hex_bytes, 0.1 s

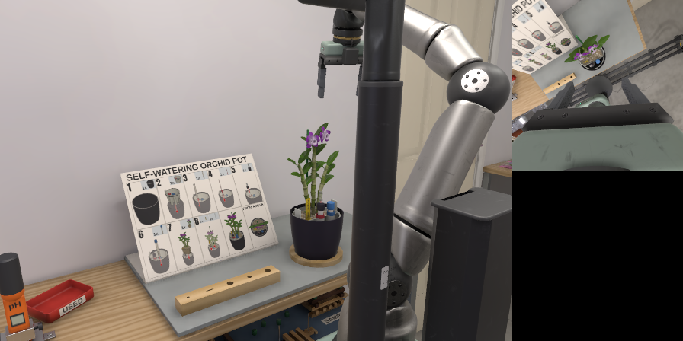R 209 73 1030, -4 98 21, 99 0 16, 90. Base. Camera 562, 0 25 97, 100 2 0

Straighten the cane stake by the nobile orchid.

done
